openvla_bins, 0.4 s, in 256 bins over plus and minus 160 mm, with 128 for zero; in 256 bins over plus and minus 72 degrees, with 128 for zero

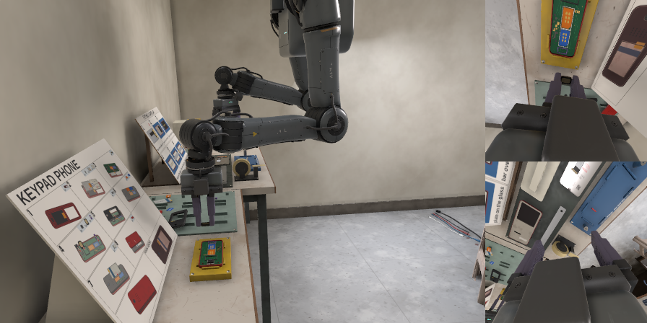R -59 -126 1527, 5 97 24, 68 -21 70, 94. L -90 141 937, 5 97 24, -100 6 -3, 21. Base. Camera 1213, -5 -97 -24

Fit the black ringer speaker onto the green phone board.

128 128 128 128 128 128 255 141 147 58 128 128 128 53 128 128 128
